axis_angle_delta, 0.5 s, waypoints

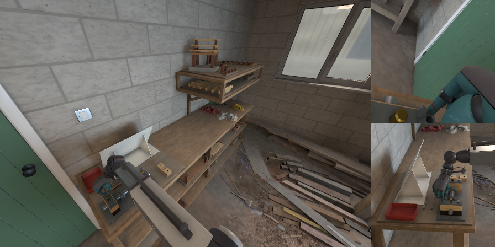R 671 209 924, 1 0 -100, 27 96 0, 2, tips 15 31 122, 16 61 122, 6 35 83, -9 30 75, -18 31 67. Base. Camera 24 116 1684, 66 -53 -53, -62 -78 0

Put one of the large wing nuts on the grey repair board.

position: 2.5 -4.9 1.3; rotation: -0.15 -0.16 -0.98 0.5; gripper: 0.1; thumb: 0.1 0.9 -0.3; index: 0.1 -0.7 -0.2; middle: 0.1 -0.2 -0.8; ring: 0.0 -0.2 -0.7; little: 0.2 -0.1 -0.7
base: 0.0 0.0 0.0
